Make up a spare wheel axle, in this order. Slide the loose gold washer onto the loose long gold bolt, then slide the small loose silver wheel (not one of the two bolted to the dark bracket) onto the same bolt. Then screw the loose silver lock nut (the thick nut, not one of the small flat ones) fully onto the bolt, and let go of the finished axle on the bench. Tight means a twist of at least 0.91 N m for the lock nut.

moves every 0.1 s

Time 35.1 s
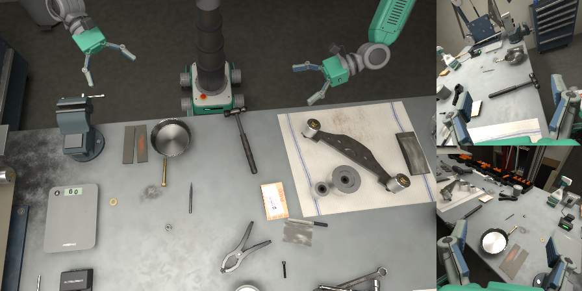C570 R429674368555540427419504441116e436585444 L565694369409535477482516597116e630621446

R499499501 L499498501
R499496501 L499496501
R499490501e500492498 L499490501e499492498
R498482502e500483497 L498481502e499484497
R498475502e500478498 L498473502e499477498
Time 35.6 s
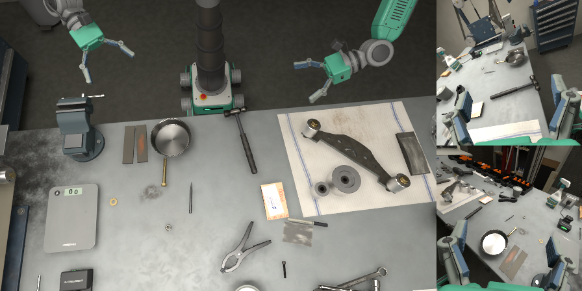C570 R429670367555540427419504441116e436581444 L565690369409535477482516597116e630617446

R498472501e502477502 L498471502e498476500
R499472501e502478502 L499472501e498477499
R499476502e501479499 L499476501e499479498
R499478501e500480497 L499478501e499480497
R498479500e500480496 L498478501e499481497
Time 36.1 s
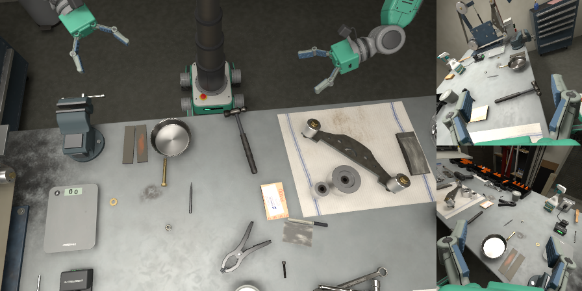C570 R429657368555541427419504441116e436569446 L565677369409535477482516597116e629605446

R498481501e500481495 L498480501e500482496
R498487502e499485492 L499486501e500486495
Re499493493
L499498501
hold
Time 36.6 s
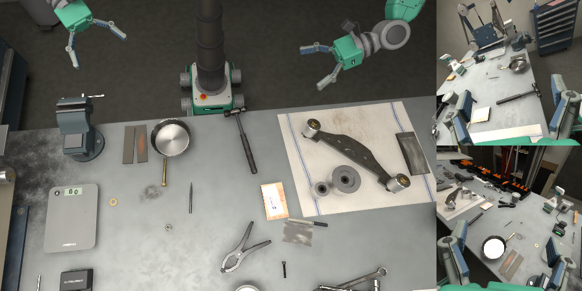C570 R429652367555541427419504441116e436563444 L565672369409535477482516597116e630599446

hold
hold
R499498501 B502501502
B509505509
B520512521
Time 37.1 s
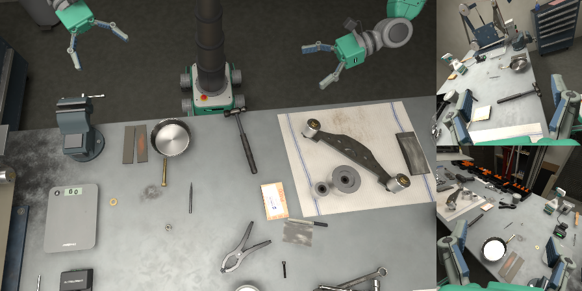C570 R432651365557540428420504440116e437563442 L568671369410535475480517597116e631599446

B531520533
B541527543
R509498499 B548532550
B553534555
B553534557
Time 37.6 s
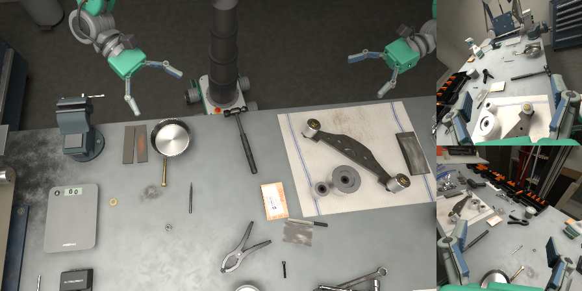C570 R474652333568541439432504427116e463563415 L607672360415535460463516592116e653599448

B551533555
B547529550
B540524542
B530518532
B518511520
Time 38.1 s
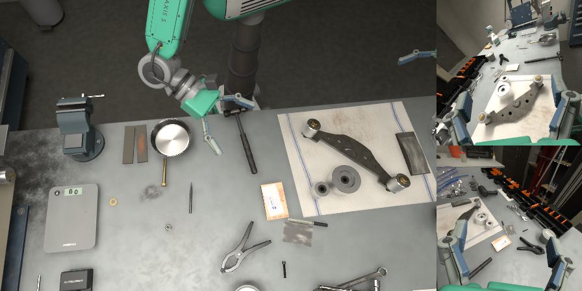C570 R515652313576541450444504417116e492563389 L642672360422534447450516585116e674598455

hold
hold
hold
hold
hold
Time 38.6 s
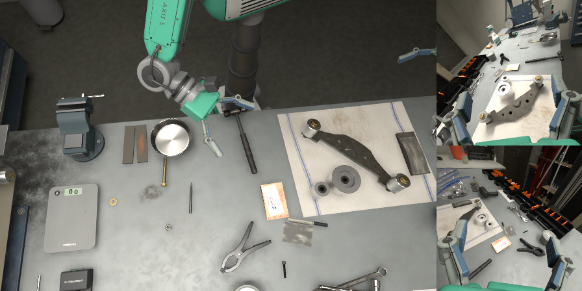C570 R513652313577540451445505417116e493563386 L640671361423535447449517585116e675598455

hold
hold
hold
hold
hold
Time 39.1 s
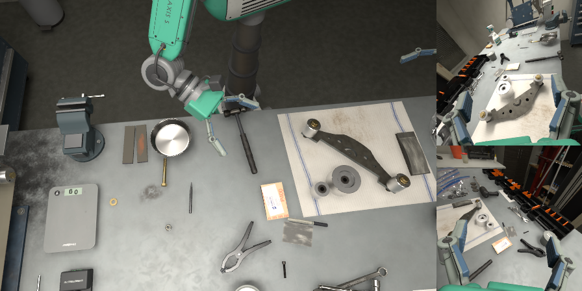C570 R515651313577541451445504417116e495563387 L642672361423535447449516585116e676599456

hold
hold
R498499500501501499500 L498498501
R498499500503502498500
R497500499505504496500
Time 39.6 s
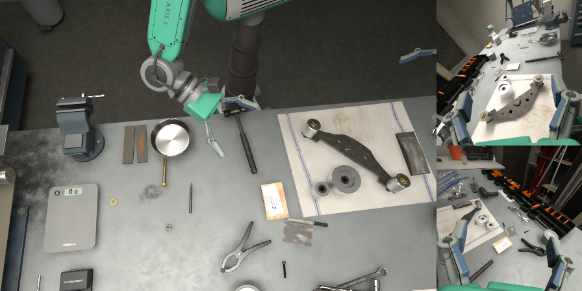C570 R514652313577540450443508418116e494563387 L642672361423535447449516585116e676599455

R496500498506505495500
R495501496508506494500
R495501495509507492500e498502493
R494501495511509490500e498503492
R493502495513511489500e496502492
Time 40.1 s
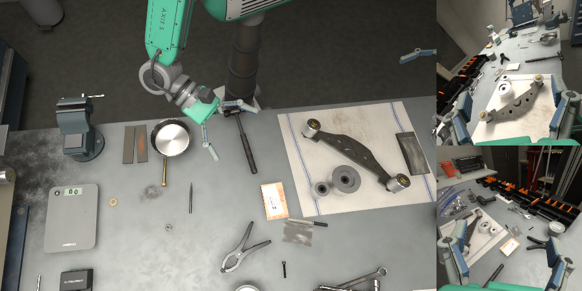C570 R512653310575538446435530430116e492563384 L642672361423535447449516585116e676599456

R493503494515512488500e493501491
R492503493516512486500e493502489
R490503491518513485500e492503488
R489505491519515483500e491503488
R489506491520516482500e490503488
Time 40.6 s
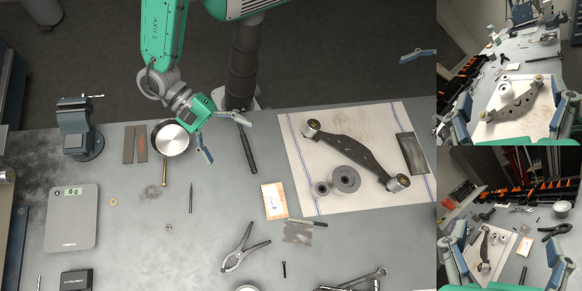C570 R509656306572535440435566462116e487563379 L642672361423535447449516585116e676599455

R488507491521517480500e489504487
R487506491523518478500e488504487
R487508491524519477500e488504487
R486509490524519476500e487505486
R485511490525520474500e486506485
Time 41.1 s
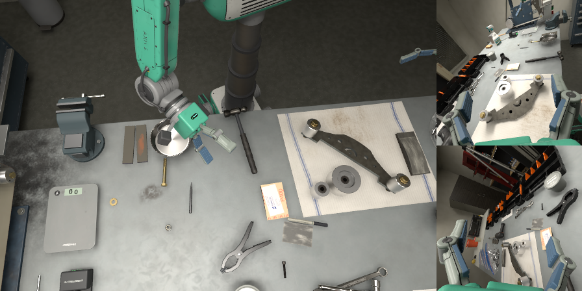C570 R503660301566534432462592509116e479565373 L642672361423535447449516585116e676599456

R483512491526521473500e486507485
R482512491526522472500e485507486
R482513492526522470500e484508485
R481515493526523469500e484509485
R480517493526524468500e484510485
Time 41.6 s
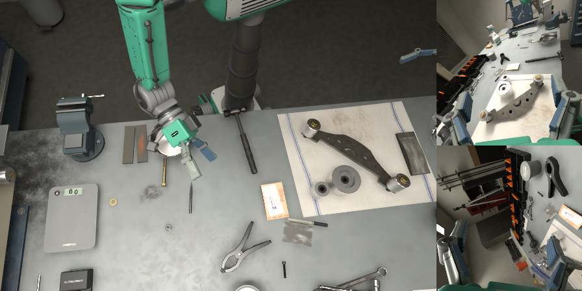C570 R493668296554535424532576557116e470569366 L642672361423535447449516585116e676599456

R480517494526525466500e484510485
R480518495526525465500e484511486
R479520497525526465500e483511486
R479521498525527465500e482512487
R479521499524527464500e483512487
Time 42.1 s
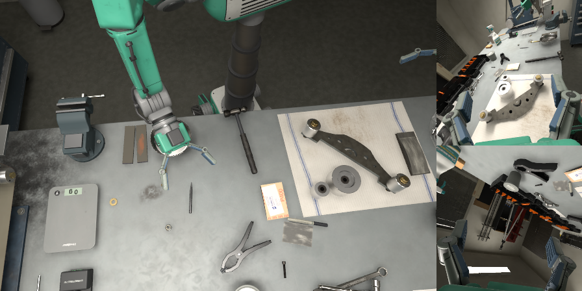C570 R483679293540541418588508547116e460574359 L642672361423535447449516585116e676599456

R479522500523528464500e483513487
R479522501522529464500e483513488
R480522503521529464500e483513489
R480523504520529464500e483514490
R480523506519530465500e483514490
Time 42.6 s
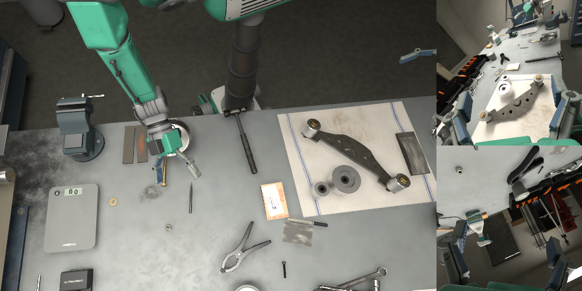C570 R473692294527550418579440489116e449581354 L642672361423535447449516585116e676599456

R481523507518530465500e484514491
R483523508517530466500e485514492
R483523509516530467500e485515493
R484522510515530469500e485514493
R485521511514530470500e485514494
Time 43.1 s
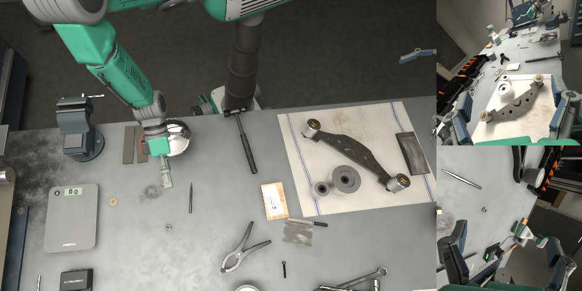C570 R465705299515560422513420441116e440588351 L642672361423535447449516585116e676599456

R486521512513530471500e486514494
R487520513512530472500e487513495
R488519513511529474500e488513496
R489518513511528475500e488512497
R491517513510527477500e490512497
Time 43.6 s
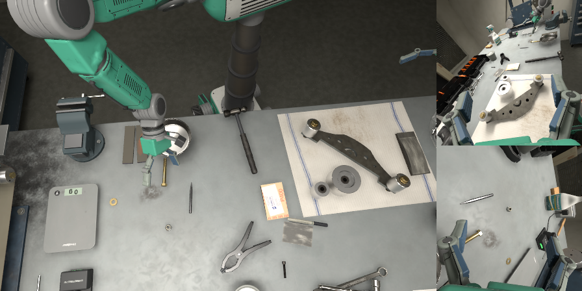C570 R458716305508570429443445439116e431596349 L642672361423535447449516585116e676599456

R492515512508526479500e491511496
R492515512508524481500e491511497
R493513512507522482500e492510498
R493512512507521484500e492509499
R494510511506520486500e494508499
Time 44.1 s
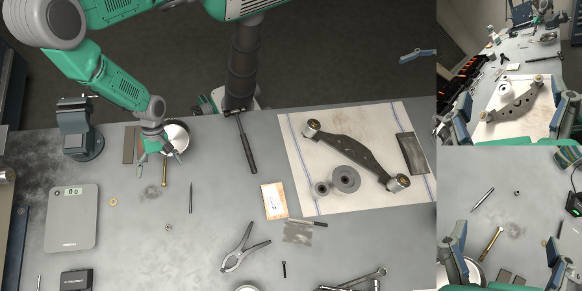C570 R455723310504577436411474463116e426601348 L642672361423535447449516585116e676599456

R495509510505518487500e495508498
R496508510505516489500e496507498
R497507508504514491500e497506498
R498505507503512492500e497506499
R498504506502510494500e497505499
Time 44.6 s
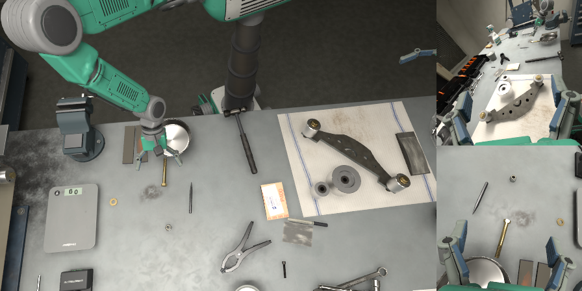C570 R453728314502581441401494489116e422605348 L642672361423535447449516585116e676599455

R498502505502508495500e499503499
R498502504502505497500e500502499
R499500503501503498500e501501499
hold
hold
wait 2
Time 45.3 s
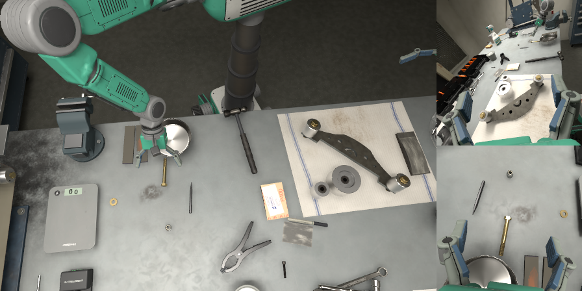C570 R453729316501582443400500498116e421606349 L642672361423535447449516585116e676599456

hold
R500497502
hold
hold
hold
R500507501500500500460
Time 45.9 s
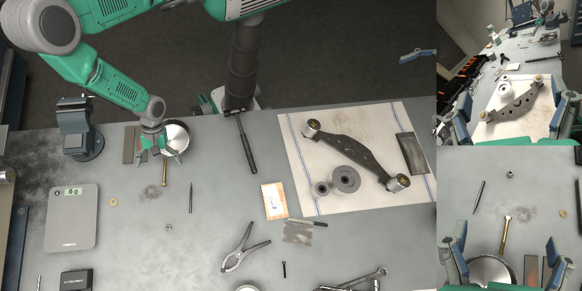C570 R453729316501582443400500498116e421605349 L642672361423535447449516585116e676599456

R500515501500500500460
R500521501500500500460
R500523501499500500460
R500523501499500500460
R500523501500500500467e501525490
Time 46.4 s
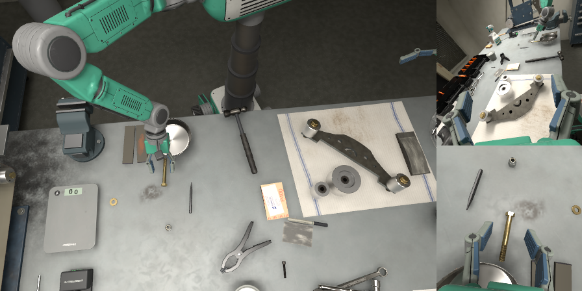C570 R453741316501582442400500498044e419618344 L641672361423535447449516585116e676599456

R500522501e504523490
R500520501e503522492
R500516501e503519494
R500512502
R500506502
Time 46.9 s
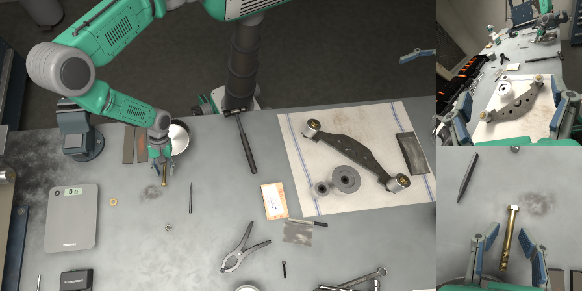C570 R453750315501582442400500498037e420628341 L641672361423535447449516585116e676599455

hold
hold
hold
R500502501501500500490 L500499500500500500460
R500502501501500500490 L500499501500500500460
R500502501500500500490 L499499501500500500460
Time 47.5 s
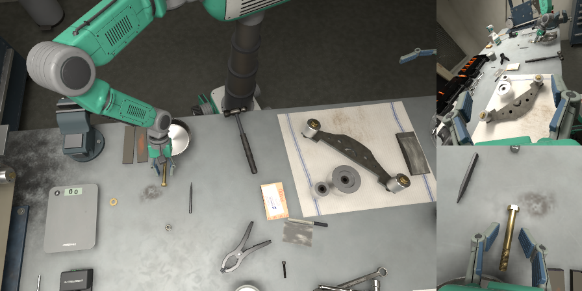C570 R453750315500582442400500498036e420628341 L642672361423535447449516585116e676599455

hold
R498502501501500500490 L499498500500500500460
R497502501501500500490 L499498500500500500460
R498502501501500500490 L499498501500500500461
R498502501500500500490
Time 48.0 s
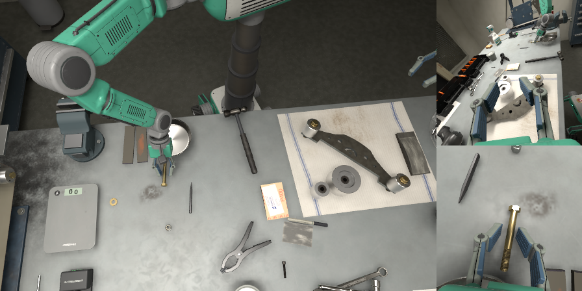C570 R454750315501582442400500498024e420628341 L642672361423535447449516585036e676599455

hold
R498501501500500500482
hold
hold
Re496504502
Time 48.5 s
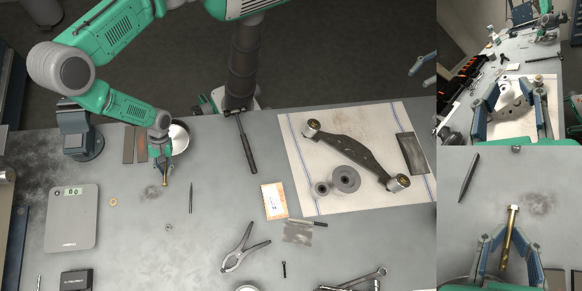C570 R454750316501582442400500498013e419628341 L642672361423535447449516585036e676599455

Re482510510
Re471515517
Re469518520
Re472519520
Re474522521
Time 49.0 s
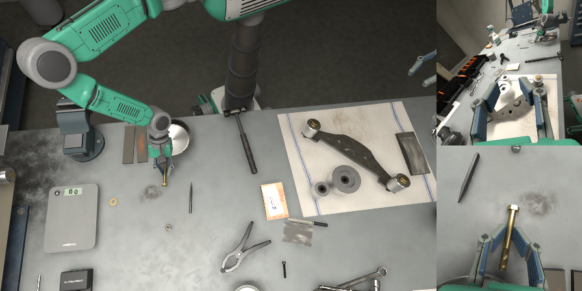C570 R454750316501582442400500498013e406635350 L642672361423535447449516585036e676599456

Re476522521
Re479521520 L499499500
Re483519517
Re487517515 Le500502498
Re491514513
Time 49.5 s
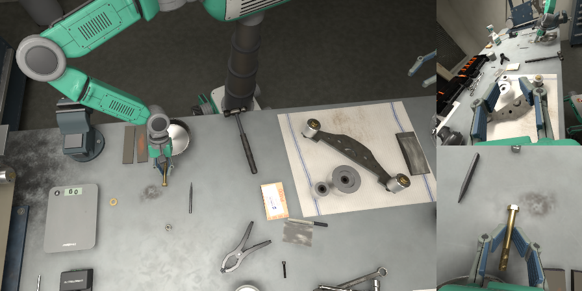C570 R454750316501582442400500498013e395645361 L642672361423535447449516585036e676599455

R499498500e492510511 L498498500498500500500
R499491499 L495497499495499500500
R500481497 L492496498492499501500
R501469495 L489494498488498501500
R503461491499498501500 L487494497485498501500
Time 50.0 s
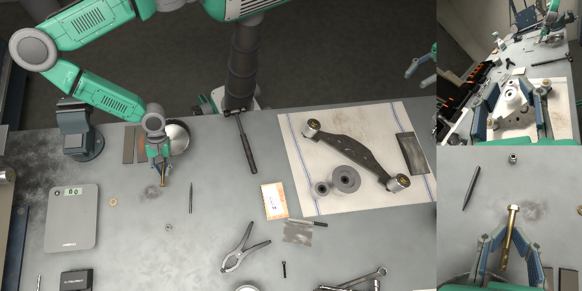C570 R453744314501582443400500498013e389648370 L638671359423528442448525582036e679603458

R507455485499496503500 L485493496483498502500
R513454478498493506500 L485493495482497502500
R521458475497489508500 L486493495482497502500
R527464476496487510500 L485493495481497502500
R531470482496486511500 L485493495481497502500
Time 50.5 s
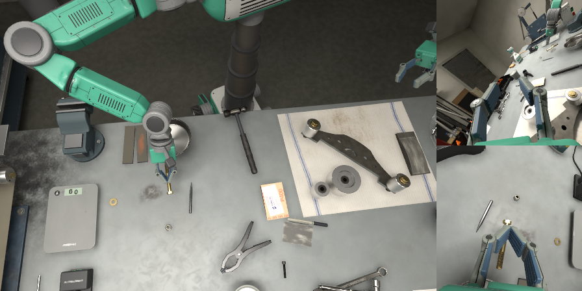C570 R461723303501580440402489483000e390645368 L630667356425505434443547567036e686619462

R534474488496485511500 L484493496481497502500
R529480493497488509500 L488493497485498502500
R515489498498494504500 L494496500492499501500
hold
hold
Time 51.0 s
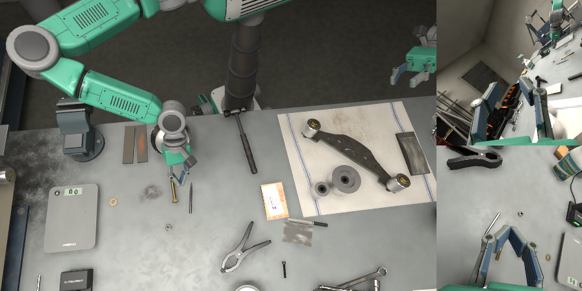C570 R472715299502577437408476468000e398638358 L625665354427489432440559555036e688628461

R499499502500500500500
hold
hold
R497502502501501498540
R494507502501502496540
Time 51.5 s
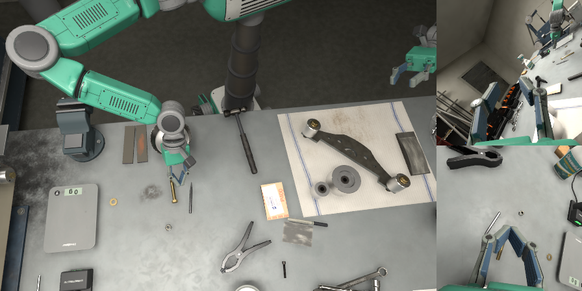C570 R471716299502578438408478469000e398638358 L625665354427489432440558555036e688628461

R490512503502503495540
R487516503503504493540
R485518503504505492540
R485519503504505491540
R487517503503505492520
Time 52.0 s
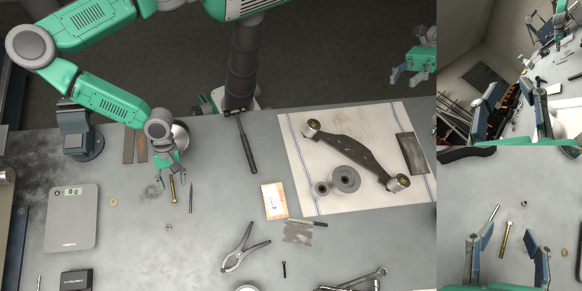C570 R465726300508581442403493476060e393643365 L625665354427490432440558555036e688628461

R489514503503504493500
R492510502502503495500
R494507502502502497500
R497503502501501498500
hold
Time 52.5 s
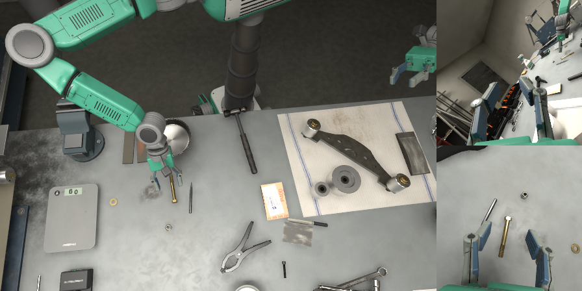C570 R461731300512582444402500480060e390646368 L625665354427490432440558555036e688628461

hold
hold
R501505501500500500476
R501513502
R501519502
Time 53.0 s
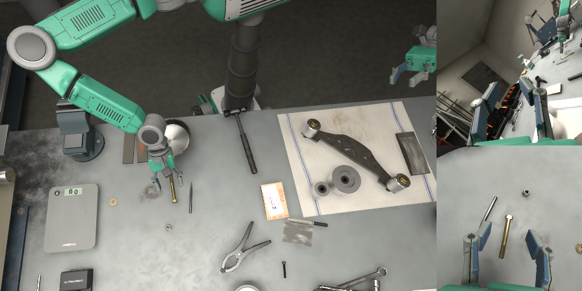C570 R461735300512582444402500480056e392645366 L625665354427490432440558555036e688628461

R501520502
R501520502
R500521502
R500520502500501500500
R500518502
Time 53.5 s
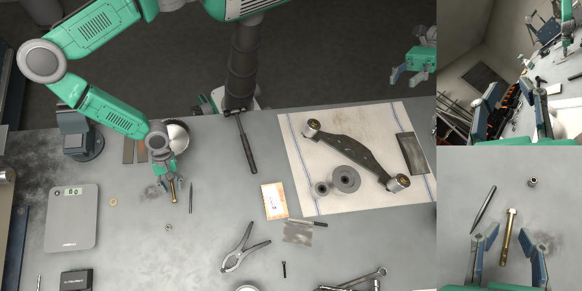C570 R461747301511582444402500481036e397645358 L625665354427490432440558555036e688628461

R501514501
R500510501
R500505502
hold
hold
hold
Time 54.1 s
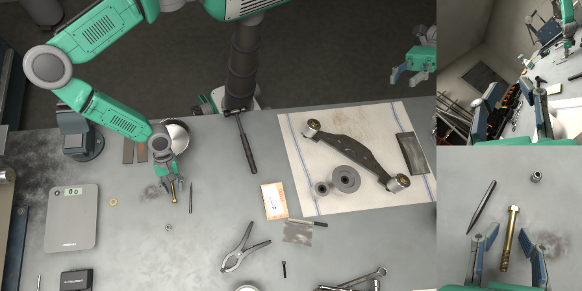C570 R462750300511582444402500481036e400647355 L625665354427489432440558555036e688628461

R500501502500500500490
R500501502500500500490
R500501502500500500490
hold
hold
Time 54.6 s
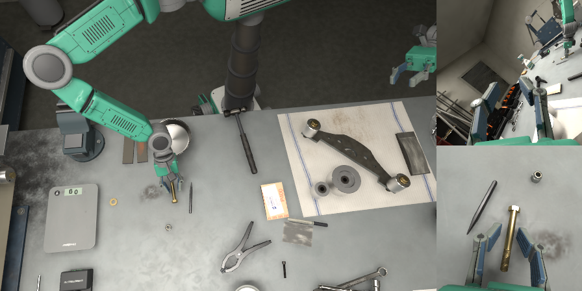C570 R462750301511581443402500481029e400647355 L625665355427489432440558555036e688628461

R499501501501500500490
R499501501501500500490
R499501501500500500490
R499501501500500500477
hold
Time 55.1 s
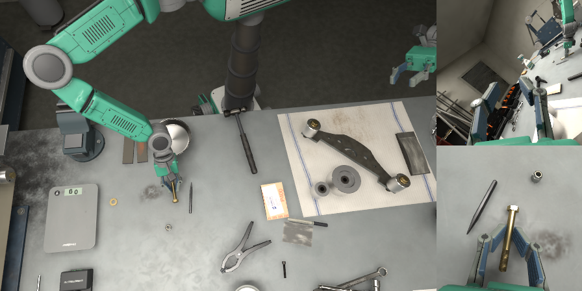C570 R462750301511582443402500481013e400647355 L625665355427489432440558555036e688628461

R499500501
hold
R499496500 L498498501498500500500
R499490499 L495496500495499500500
R501479498 L491495498491499501500
R502468497 L489494497487498501500
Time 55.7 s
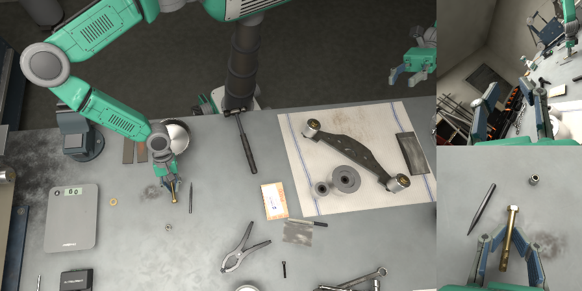C570 R462747300511582444402500481013e398646357 L623665354428484432439562550036e688630460

R505459496499498502500 L487494497484498502500
R511452497498495504500 L484493496482497502500
R518452499497491507500 L483493495481497502500
R524456501496488509500 L484492495481497502500
R528463502495486510500 L485492496481497502500
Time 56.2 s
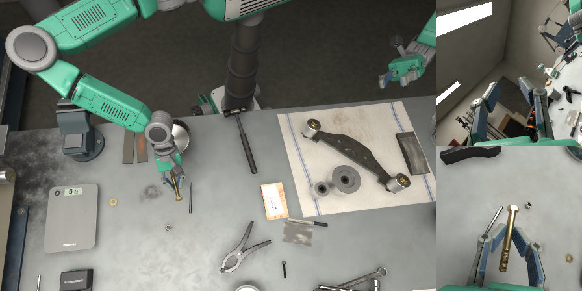C570 R469725298511581442405491469013e395641362 L615661351432461438435572526036e687640450

R530469502495486511500 L484493496481498502500
R531473501495486511500 L484493496481498502500
R531475500495485511500 L484493496481497502500
R532475499495485511500 L484493496481497502500
R532475499495485510500e529478480 L483492497481497502500
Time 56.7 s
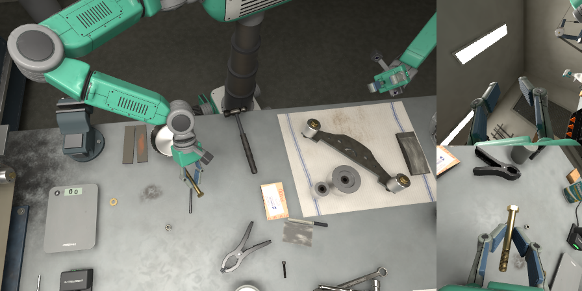C570 R484711298511578438421469447013e406629351 L606658347437439452432573497036e681650436

R533475500496485510500e530478482 L484492497482498502500
R533475502495485510500 L486493497483498502500
R534474504495486511500 L488495498486498502500
R534475506495486511500 L490495499488498501500
R535474507495485511500 L492495500490499501500
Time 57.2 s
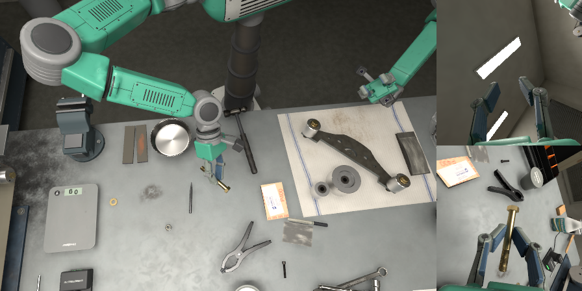C570 R502699298513575435445451433013e422616343 L598656345440426469430567474036e674657424

R534475509495485510500 L494496500493499501500
R533475510495486510500 L497498500496499501500
R532475512495486511500
R532474513495485511500 L500498502
R531475515496485511500
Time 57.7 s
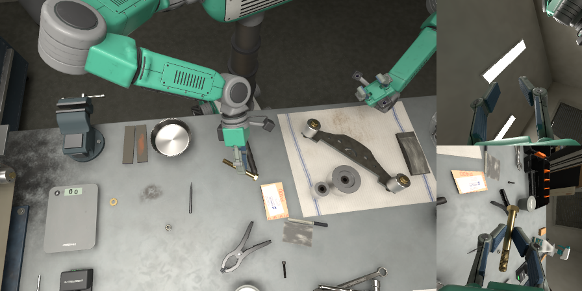C570 R519686302516572432476436427013e439602341 L597655344442423474430564469036e672658421

R530475516496485510500
R528475517495486510500e526480505
R526476518495486511500
R525476519495485511500
R524475520495485511500
